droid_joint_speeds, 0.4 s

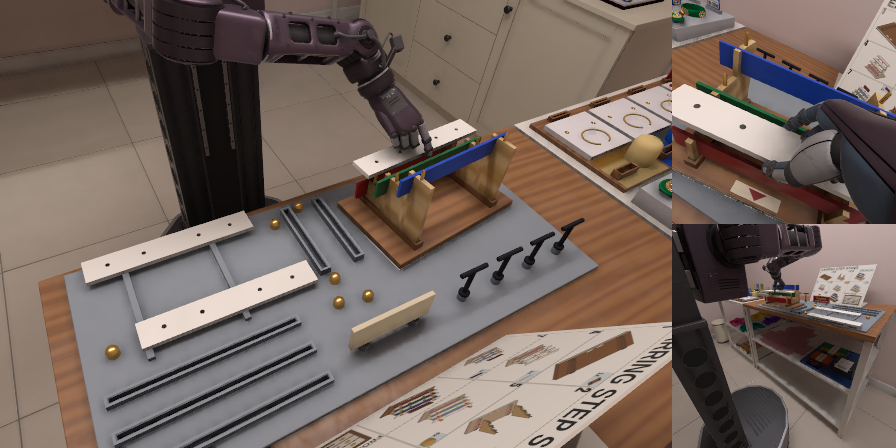R joints 97 2 -103 95 54 -60 112, 487 197 923, -5 39 -92, 100 7 -2, 17, tips 17 30 105, 18 83 105, 5 37 62, -8 34 55, -18 33 50. Torso joints 601. Base. Camera 988 -299 1399, -57 40 -72, 51 86 8

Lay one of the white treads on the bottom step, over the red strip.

[-0.10, -0.02, -0.07, -0.05, -0.12, 0.06, 0.04, 0.98, 0.000, 0.000, 0.000, 0.000, 0.000, 0.000, 0.000, 0.000, 0.000, 0.000, 0.000, 0.000, 0.000, 0.000, 0.000, -0.003, 0.000, 0.000, 0.000]
